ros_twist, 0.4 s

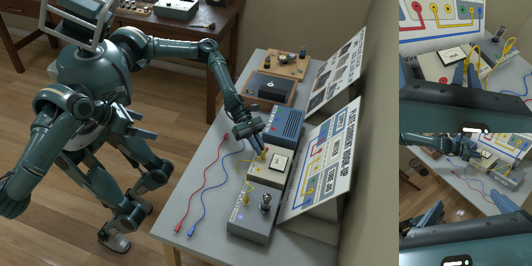R 338 -173 269, 53 56 -63, 78 -61 12, 110. L 668 30 89, 71 -58 -40, -63 -78 0, 11. Base. Camera 797 -803 964, -29 66 -69, 92 39 -2

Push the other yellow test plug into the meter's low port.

right_twist: {linear: {x: 0.000, y: 0.000, z: 0.000}, angular: {x: 0.00, y: 0.00, z: 0.00}}
right_gripper: {position: 0.110}
left_twist: {linear: {x: -0.002, y: 0.002, z: -0.023}, angular: {x: 0.02, y: 0.01, z: 0.00}}
left_gripper: {position: 0.000}
cmd_vel: {linear: {x: 0.000, y: 0.000}, angular: {z: 0.000}}
